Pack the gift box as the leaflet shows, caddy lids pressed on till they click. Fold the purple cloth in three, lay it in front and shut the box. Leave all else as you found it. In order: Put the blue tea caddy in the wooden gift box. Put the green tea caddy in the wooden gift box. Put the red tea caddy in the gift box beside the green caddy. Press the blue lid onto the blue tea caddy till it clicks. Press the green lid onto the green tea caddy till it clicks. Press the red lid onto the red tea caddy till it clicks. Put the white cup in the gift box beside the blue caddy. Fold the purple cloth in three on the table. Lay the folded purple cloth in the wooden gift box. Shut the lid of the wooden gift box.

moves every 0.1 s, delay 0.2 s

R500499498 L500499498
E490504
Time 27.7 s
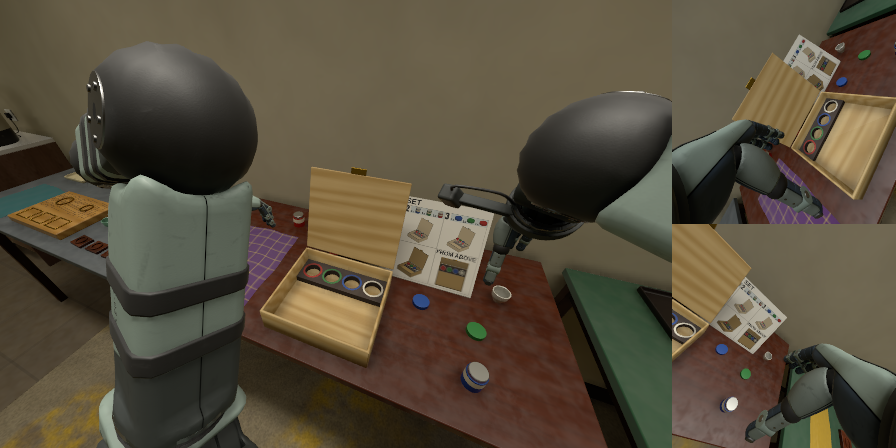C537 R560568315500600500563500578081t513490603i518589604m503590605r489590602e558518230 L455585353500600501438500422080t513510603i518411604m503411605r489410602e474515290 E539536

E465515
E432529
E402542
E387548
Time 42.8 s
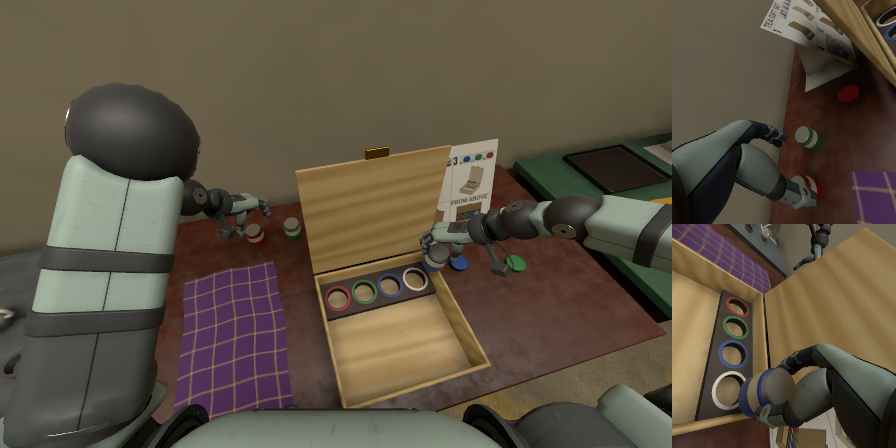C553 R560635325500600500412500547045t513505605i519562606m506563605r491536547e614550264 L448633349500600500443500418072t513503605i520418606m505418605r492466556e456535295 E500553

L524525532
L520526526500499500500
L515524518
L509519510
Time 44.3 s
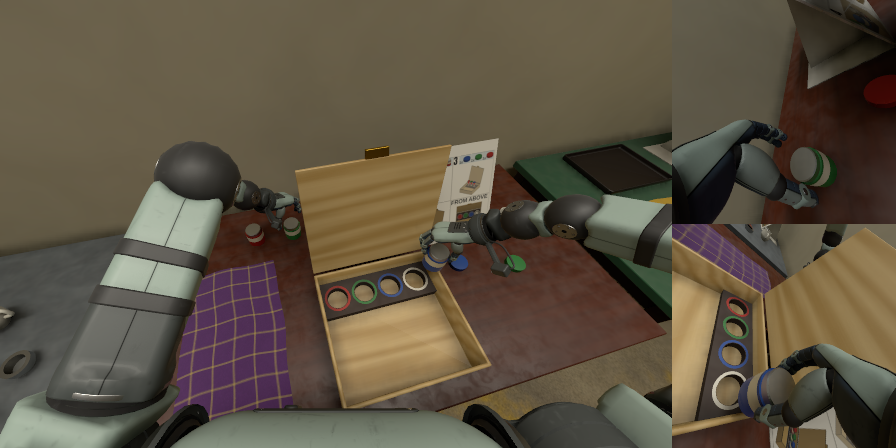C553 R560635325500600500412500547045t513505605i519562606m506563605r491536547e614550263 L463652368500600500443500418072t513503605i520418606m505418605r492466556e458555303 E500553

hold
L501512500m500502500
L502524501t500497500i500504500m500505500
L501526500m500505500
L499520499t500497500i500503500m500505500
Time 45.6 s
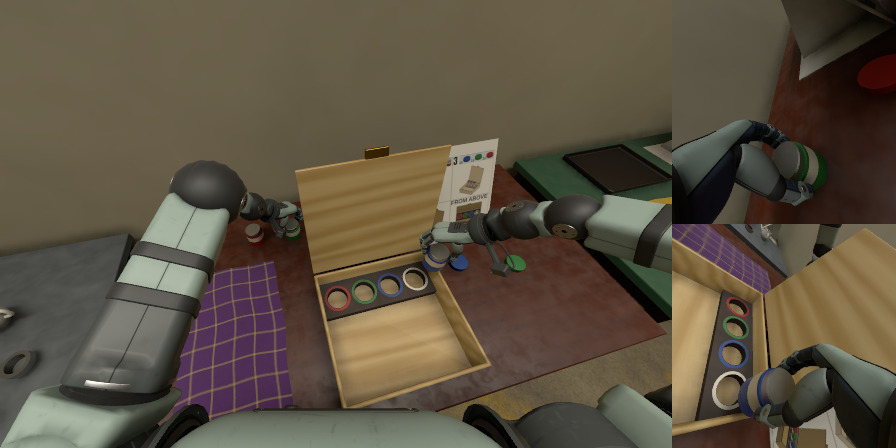C553 R560635325499600500412500547045t513505605i519562606m506563605r491536547e614550263 L464663368500600500443500418054t513496605i519427606m505431605r492466556e457564306 E500553

Lt500502500i500504500m500500499
Li500504500m500499500
Li500504500
Lt500502500i500505500
Li500505500
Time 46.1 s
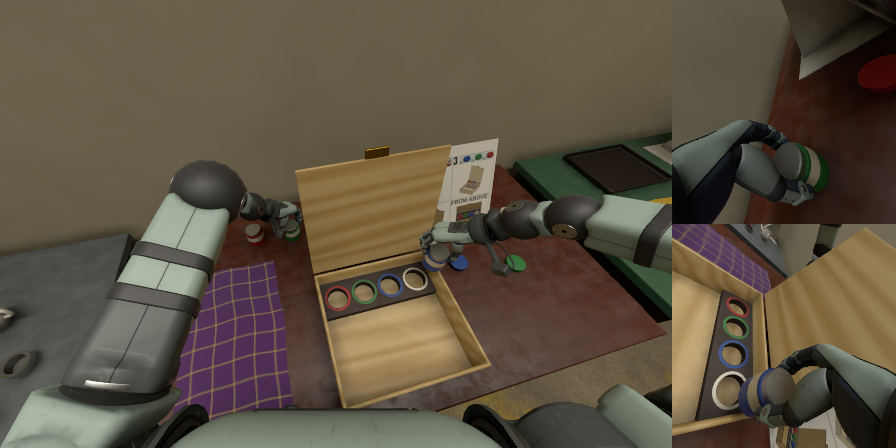C553 R560635325500600500412500547045t513505605i519562606m506563605r491536547e614550263 L464663368500600500443500418051t513497605i519433606m505433605r492466556e457564306 E500553

Lt500502500i500506500
Lt500498500i500502499m500502499
Lt500485500i500506498m500507498r500500498
Lt501474498i499511497m500512497
Lt502471497i499514497m500512497r500500497
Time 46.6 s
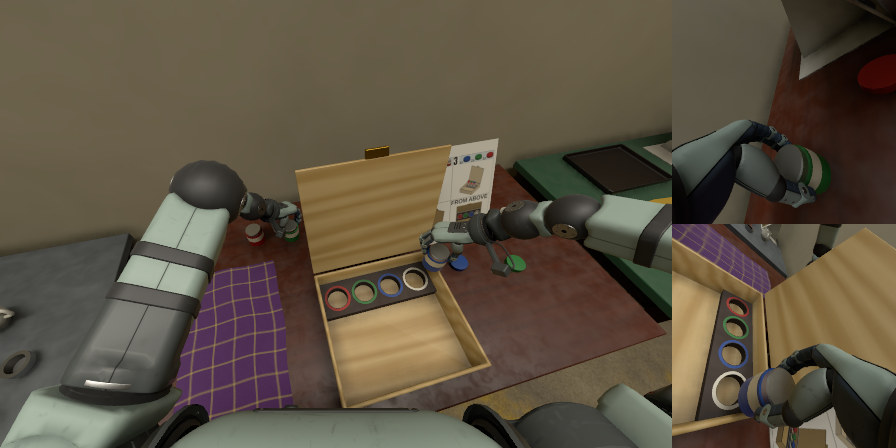C553 R560635325500600500412500547045t513505605i519562606m506563605r491536547e614550263 L464663368500600500443500418051t513499605i520438606m505434605r492466556e457564306 E500553

hold
L499498498t502472496i498516497m499512497r500500498
L499487490i498516496r500500498
L500475480r500500498
L500472467499501501500e505463489
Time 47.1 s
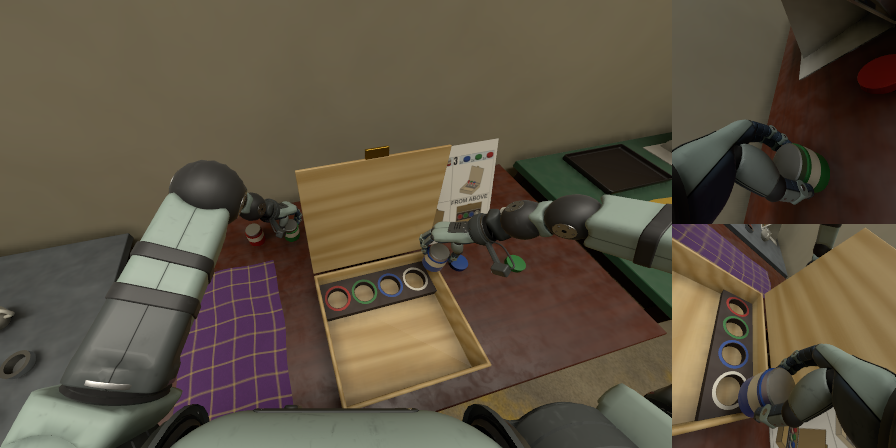C553 R560635325500600500412500547045t513505605i519562606m506563605r491536547e614550263 L464663368500600500443500418045t512495605i520438605m505438605r492466552e457564306 E500553

L500476456498502501500m500512496r500500498e497460487
L499480451498502501500e493462486
L498483449498501500500e492466485
L498484449497501501500t503471496r500499498e497471484
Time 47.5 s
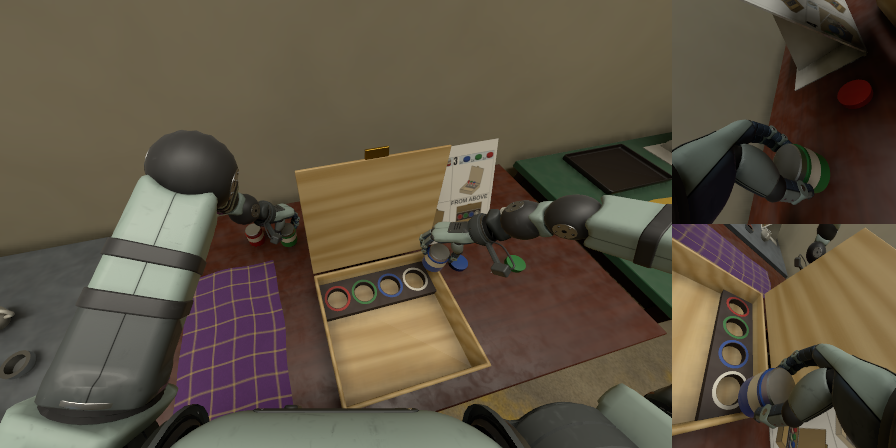C553 R560635325499600500412500547045t513505605i519562606m506563605r491536547e614550263 L464653355499600499442498418044t512495605i520438605m505438605r492466550e458548301 E500553

L498484449496502501500e498473483
L501484449496502502500e496473481
L505484450496502502500e502474479
L512484453495501504500r500499500e509474475
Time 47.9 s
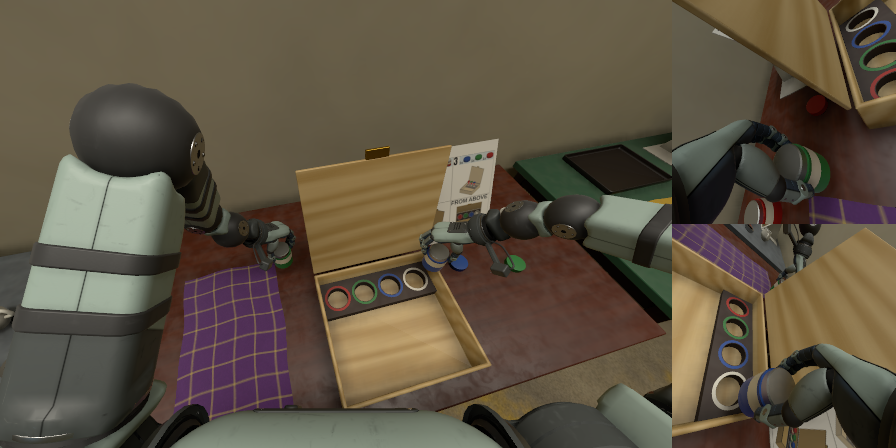C553 R560635325500600500412500547045t513505605i519562606m506563605r491536547e615550264 L463646333497600495441495420044t513495605i520438605m505438605r492465547e457534293 E500553

Rm499488496 L521484456495500506500e511473471
L532487464496500506500e516478471
L541491474498501505500e521486475
L547496487501500502500e518496486
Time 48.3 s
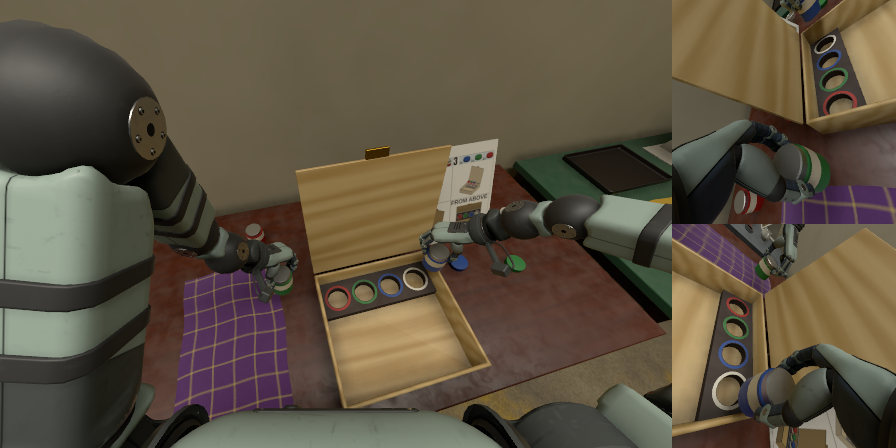C553 R560635325500600500412500547045t513505605i519562606m506563605r491536547e615550264 L467640315492599490440487421044t513495605i520438605m505438605r492464547e459522282 E500553

L549501499503500498500e512504500
L550505507505500496500e508512512
L548508511506499495500e505519520
L547513512506498494500e505526527
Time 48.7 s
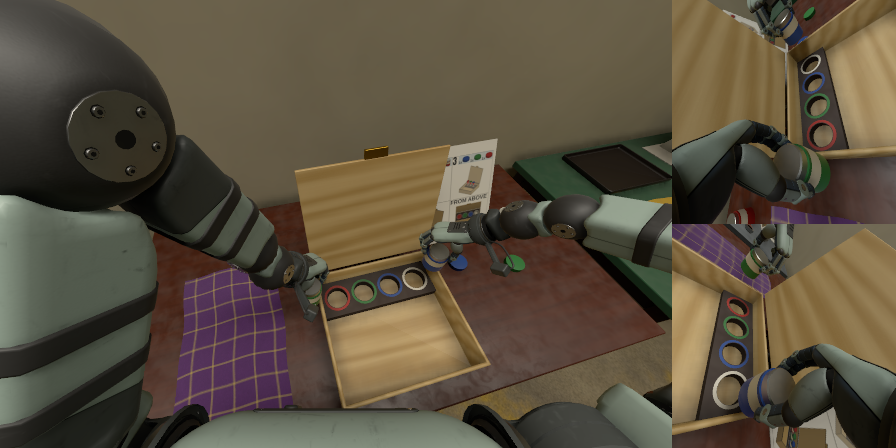C553 R560636325499600500412500547045t513505605i519562606m505562604r491536547e614550265 L488637307488599490441485421044t513495605i520438605m505438605r492464547e467519276 E500553

L544517511505498494500e505533530
L536520508503498495500e504536529
L527521505502498496500e503536526
L516519502502499497500t501471495e500531521
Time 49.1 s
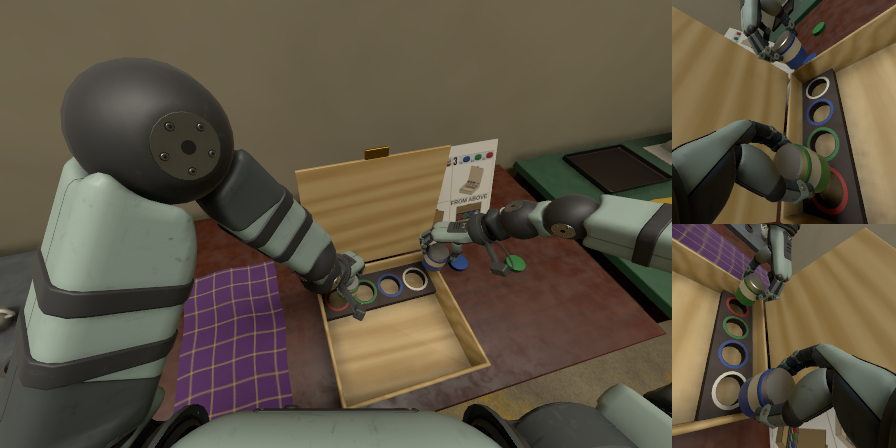C553 R560635325500600500412500547045t513505605i519562606m505562604r491536547e614550264 L510643312496600498442496419044t513495605i520438605m505438605r492464547e469530286 E500553

L506515500e496525516
Rt500529496i499485496m501488496 L501508499e496515509
hold
hold
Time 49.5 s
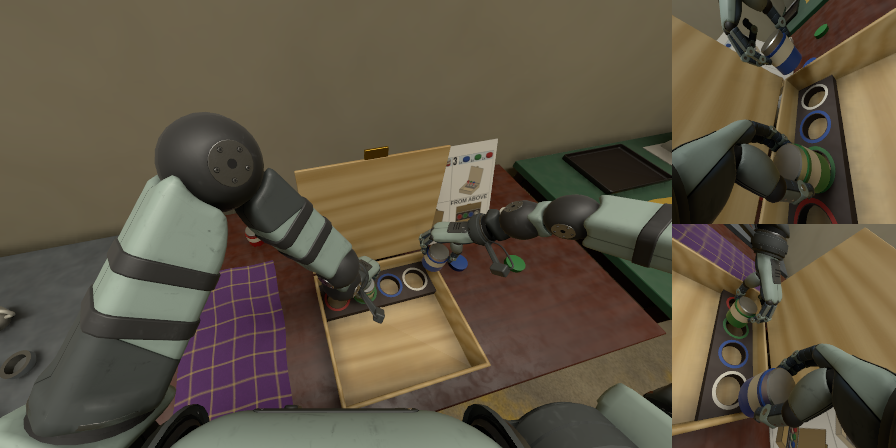C553 R560636325500600500412500547045t513505605i519562606m505562604r491536547e614550264 L518652313500600500443500418044t513495605i520438605m505438605r492464547e469543295 E500553

hold
L501502505e495508506
L502505510500499500500e490515511
Rt504529496 L500505507e493513508
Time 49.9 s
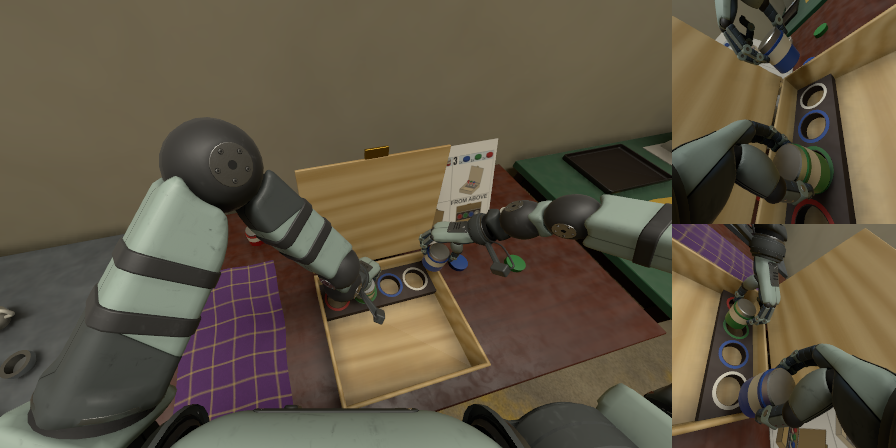C553 R560635325500600500412500547045t511505605i520561605m506562604r491536547e614550264 L519652313500600500443500418044t513495605i520438605m505438605r492464547e469544296 E500553

L499504502
L499505499
L499507498
L499509498e500512505
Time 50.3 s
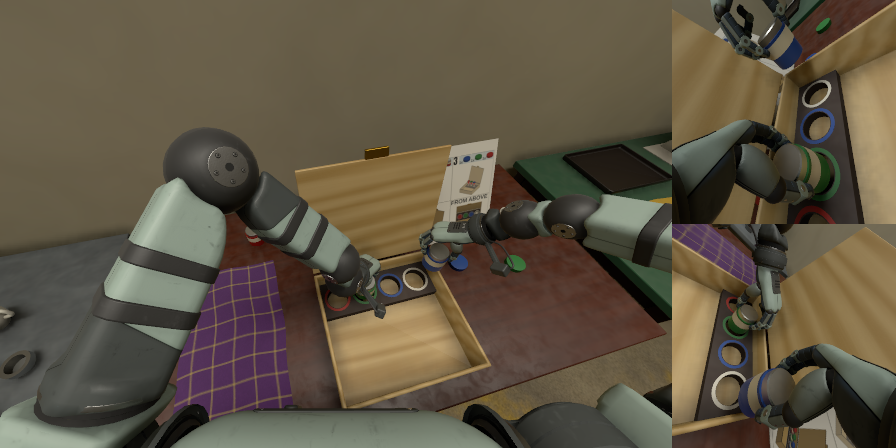C553 R560635325500600500412500547045t512505605i520561605m506562604r491536547e614550264 L519654316500600500444500417044t513495605i520438605m505438605r492464547e466548299 E500553

L499511499e496515507
L499511500e495516507
L499510499e497514505
L499506499e499509503
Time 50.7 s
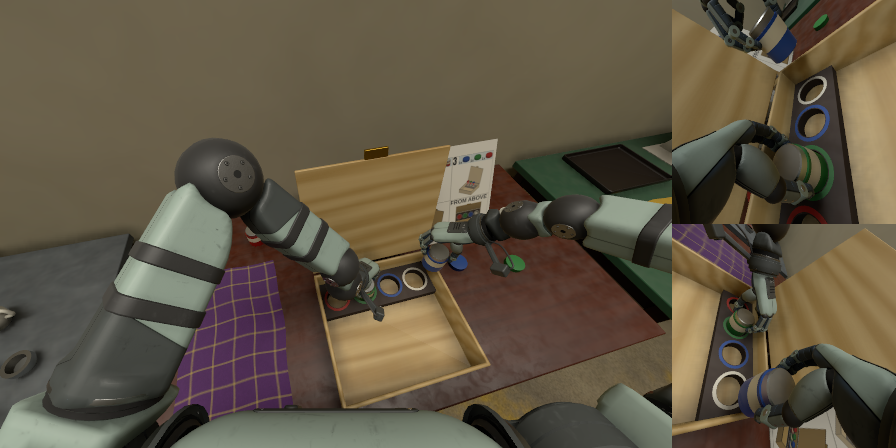C553 R560636325499600500412500547045t512505605i520561605m506562604r491536547e614550264 L519659316500600500444500417044t513495605i520438605m505438605r492464547e466553301 E500553

hold
hold
hold
L499499499t501478498i498512497m501509497
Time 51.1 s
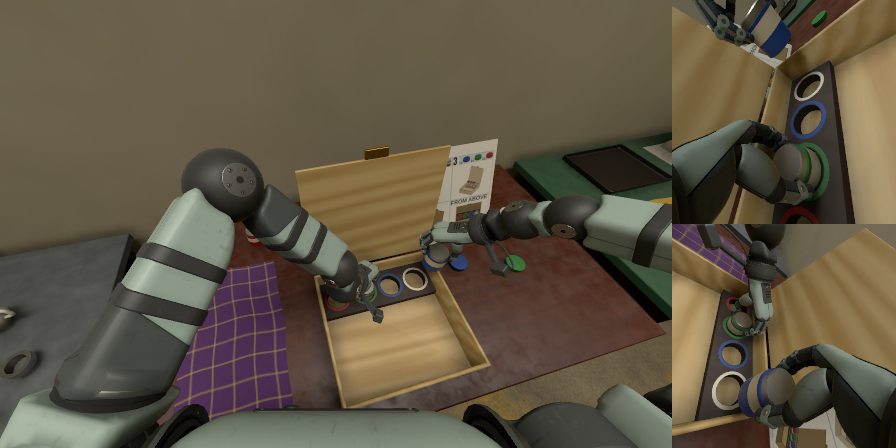C553 R560636325500600500412500547045t512505605i520561605m506562604r491536547e614550264 L519662316500600500444500417044t513496605i520438605m505438604r492464547e465557302 E500553

Lt500493500i499504499m500503499
Rt504529496 L499498499t500501500i500499500m499500500
R497500498 Lm499499500
R485506495 L499499499i500499500m500499500
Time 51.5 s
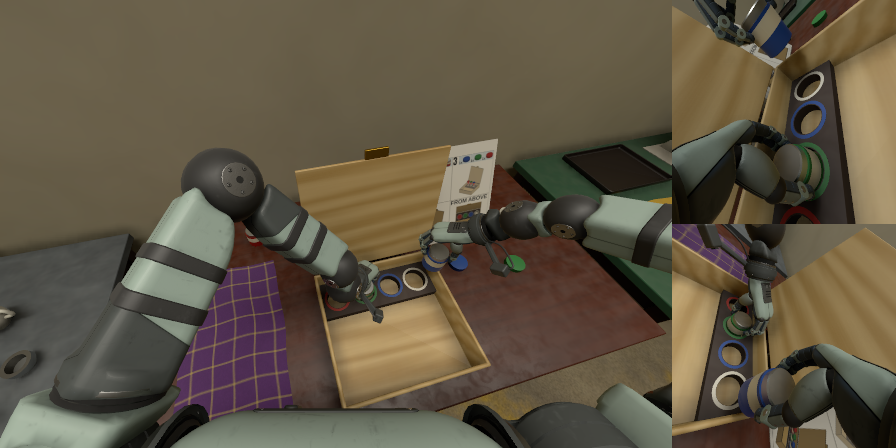C553 R560636325500600500412500547045t512505605i520561605m506562604r491536547e614550264 L519662316500600500444500417046t512497604i520438605m505438604r492464547e465556302 E500553

R472513491 L498497498t500499500i500499500m500499500
R463519489 L492485496500501500500t500502500i500497500m500497500
R460522487 L484473493499502500500t500506500i500491500m500491500r500501502
R464522488 L470472487498503499500t500508500i500483500m501486501r500501504
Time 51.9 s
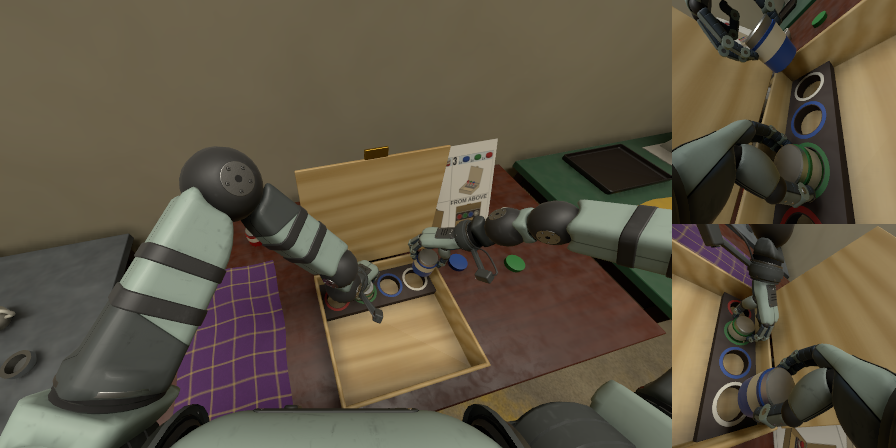C553 R554639323500600500412500547045t514504605i520561605m506562604r491536547e612551268 L519661316500600500444500417049t513498604i520436605m505436605r492464547e464556302 E500553

R471521491 L458478482498504499500t500508499i500482499m501486500r500501504
R482518494 L452485482497505499500t500503500i500491500r500501505
R491514497 L451489483496505500500i500499500r500501504e441491494
R497507499 L450491485496504500500t500498500m500498500e436496490
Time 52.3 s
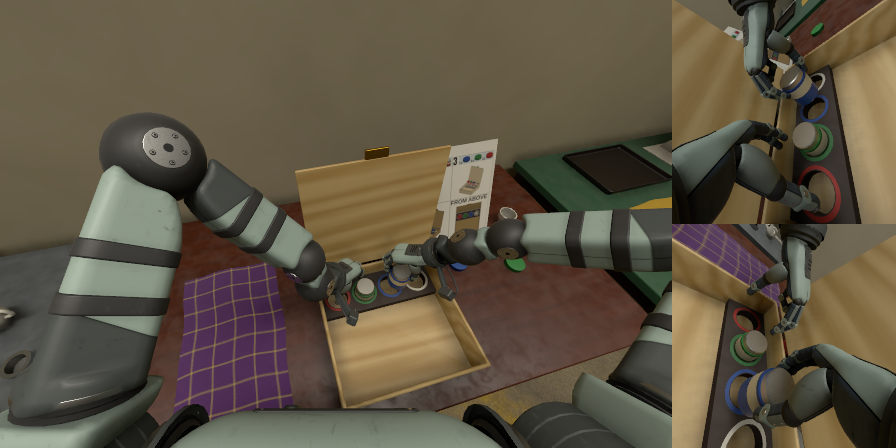C553 R539650319500600500412500547045t514504605i520561605m506562604r491536547e605553279 L505650310501600497439498421075t512507604i520417605m505421605r492465551e452545300 E500553

L449492489497504500500t500497500r500500502e432498483
L448493497498503500500t500497500e432501476
R499499498 L449494506499502500500t500498500e437504471
L453496519e448506471
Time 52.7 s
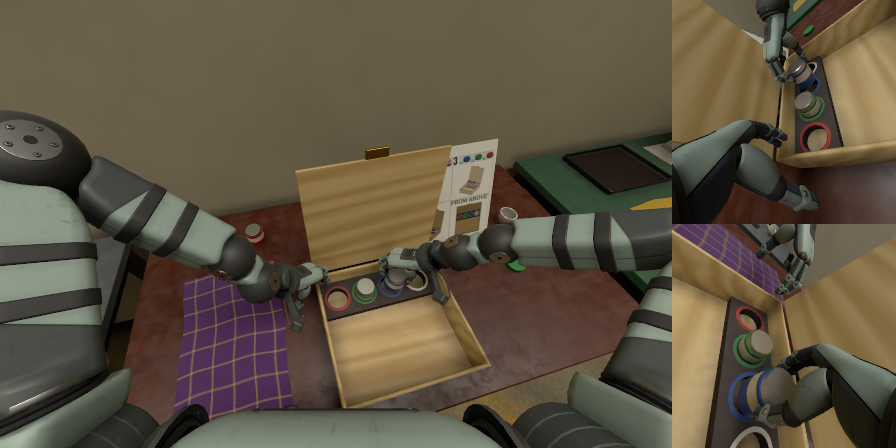C553 R538653318500600500412500547045t514504605i520561605m506562604r491536547e604556282 L483646305500600492434494425073t512505604i520418605m505418605r492466555e424542296 E500553

L457498530501501501500
L463499537503500501500
L468500541503499500500
Rt501529496 L470502543503499500500
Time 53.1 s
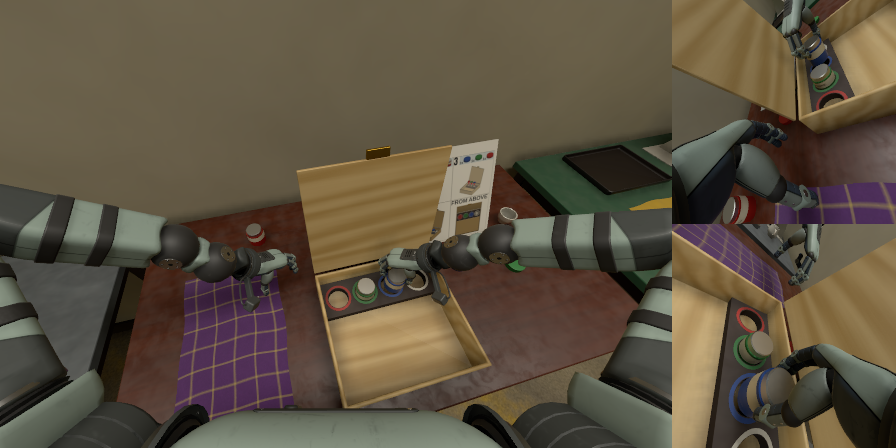C553 R538653319500600500412500547045t514504605i520561605m506562604r491536547e605556282 L463645315500600493433495426072t513503604i520418605m505418605r492466556e402544284 E500553

L471502544503499501500
L472502545502498501500
L474503545502498500500
L474503544
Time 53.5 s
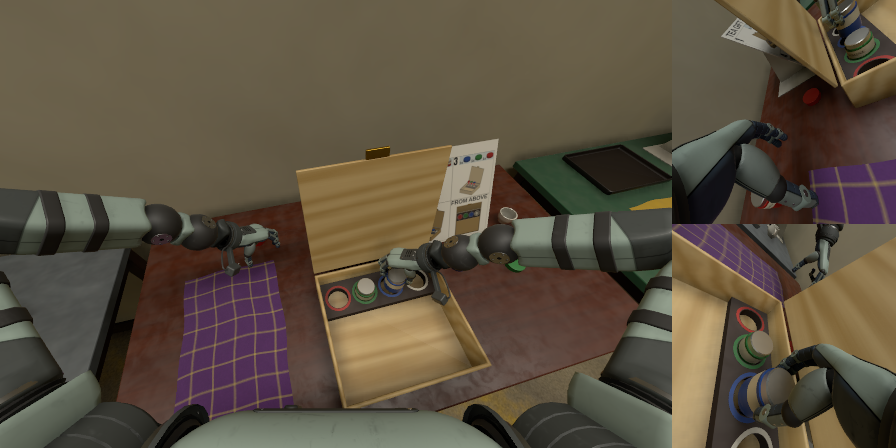C553 R538653318500600500412500547045t513504605i520561605m506562604r491536547e605556282 L450645335500600497435497424072t513503604i520418605m505418605r492466556e397547281 E500553

L474503543502499500500
L477505538
L481508530502499500500
L488510519
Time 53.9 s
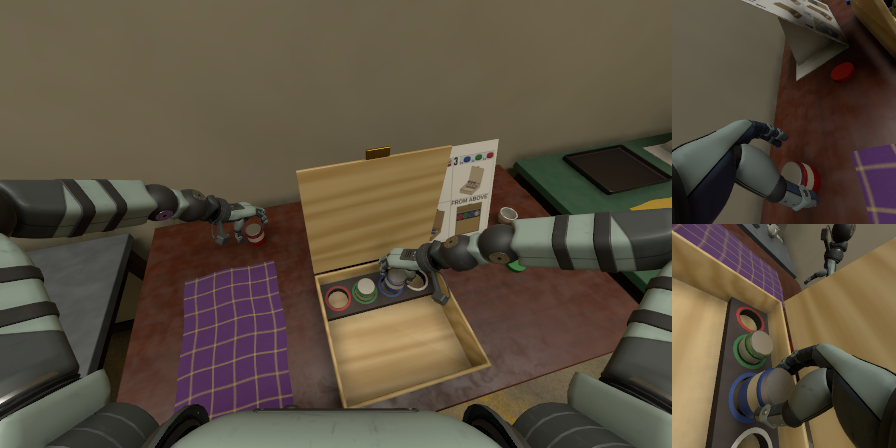C553 R538653318500600500412500547045t513504605i520561605m506562604r491536547e605556282 L439647355500600498436499423072t513503604i520418605m505418605r492466556e400552286 E500553

L494511509
L498507502
hold
hold
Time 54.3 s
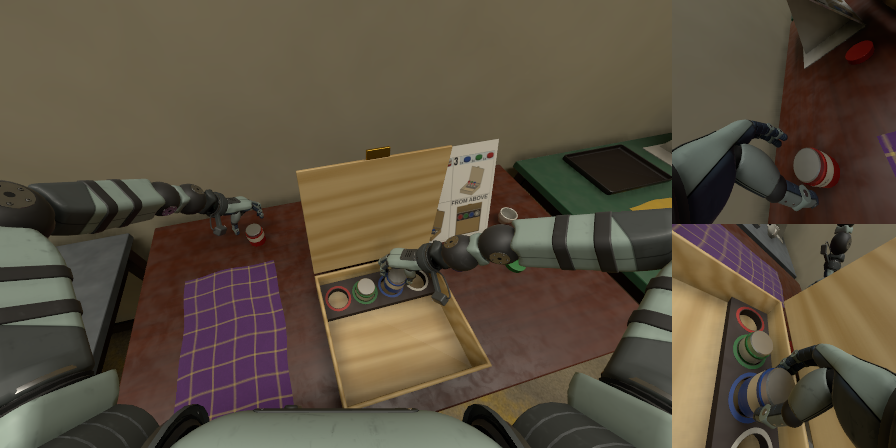C553 R538653318500600500412500547045t513504605i520561605m506562604r491536547e605556282 L434652362500600500436500423072t513503604i520418605m505418605r492466556e403558291 E500553

L500499499
R500500499 L500501500t500498500i500502500m500502500
R499504501 L502512499t500495500i500505500m500505500
R497508502 L503523499t500495500i500505500m500505500
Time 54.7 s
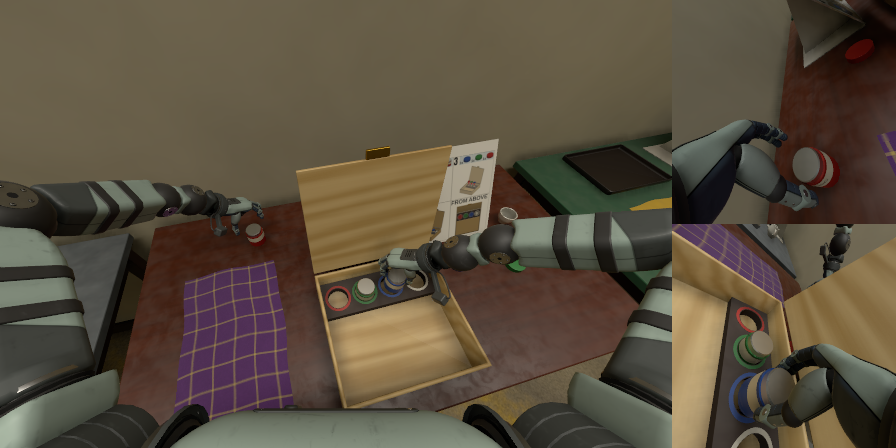C553 R538653318500600500412500547045t513504605i520561605m506562604r491536547e605556282 L434652362500600500436500423072t513503604i520418605m505418605r492466556e403559291 E500553

R498510501 L502526499t500495500i500505500m500505500e503522507
R499509500 L501520499t500495500i500505500m500505500
R500510499 L500511499t500495500i500505500m500505500
R500510498 Lt500495500i500505500m500505500
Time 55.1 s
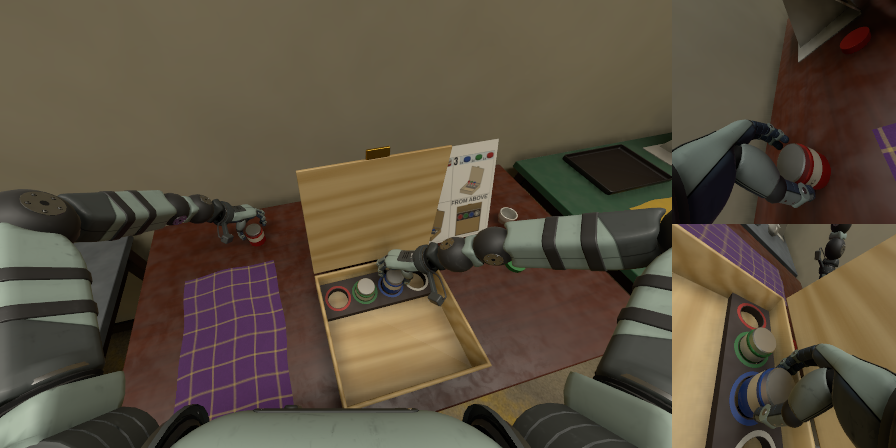C553 R537656319500600500412500547045t513504605i520561605m506562604r491536547e603558284 L435661362500600500436500423060t513497604i520425605m505424605r492466556e404565293 E500553

R501511498 L500499498t500495500i500505500m500505500
R500510499 Lt500496500i500505500m500505500
R500506499 Lt500501500i500501500m500505500
Lt500494500i500502500m500502500
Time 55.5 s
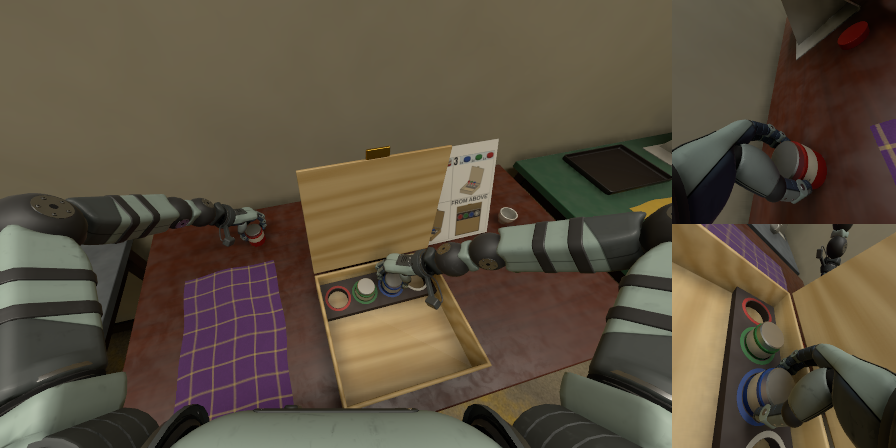C553 R537661319500600500412500547045t513504605i520561605m506562604r491536547e602561286 L435663363501600500436500423049t513492604i520430605m505430605r492466556e404567294 E500553

Lt501482498i499507499m500506499r500500498
Lt502471494i499513498m500511497
Lt502471494i499514498m500513497r500500497
Lt502470493i499516497m500515496
Lr500500498
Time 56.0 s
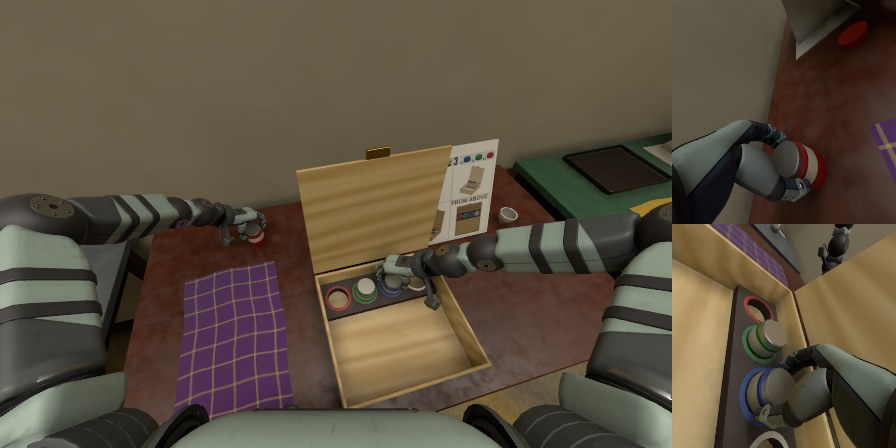C553 R537662319500600500412500547045t513504605i520561605m506562604r491536547e602562286 L435663362500600500436500423045t513490604i520432605m505432605r492466554e404567294 E500553

Lr500500498
Lr500500498
hold
Lr500500498
hold
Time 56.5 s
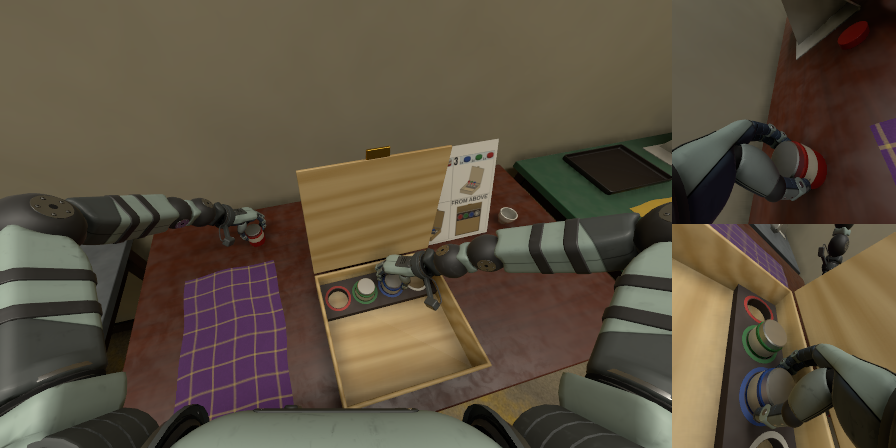C553 R537662319500600500412500547045t513504605i520561605m506562604r491536547e602562286 L435663362501600500436500423045t512490605i521433605m506432605r492466550e404567294 E500553

L501499499
Lt503470493r500499498
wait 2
Rt501515499i498492498m500494498 L505487492
R500499499t500499500i500499500m500499500 L511475483r500499499
Ri500501500m500501500 L517474472500502500500
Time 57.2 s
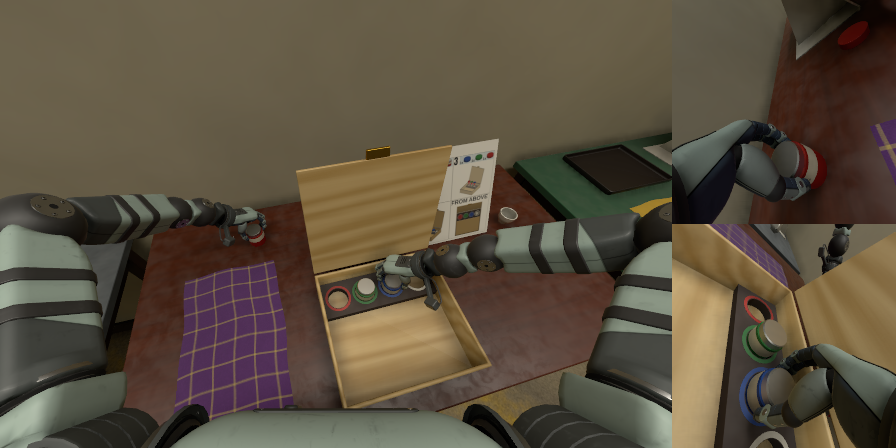C553 R537662319500600500412500547045t513504605i520561605m506562604r491536547e602562286 L436663362500600500436500423045t513490605i521433605m506432605r492465547e404567294 E500553

L522480463
R500499499t500501500i500501500m500501500 L525483459500503500500
R501496499t501500500i500501500m500501500 L526484458499503500500
R502482499t500496500i500505500m500505500e506491491 L526485458499503500500e493486488
